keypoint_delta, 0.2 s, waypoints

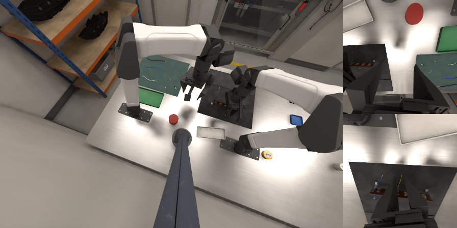R 311 575 220, 0 100 -8, -100 1 8, 20. L 94 481 289, 2 100 1, -83 1 56, 75. Camera 617, 0 93 36, 100 0 0

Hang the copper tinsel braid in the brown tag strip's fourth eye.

R501500500498500500498500500 L501500501500501499500500500
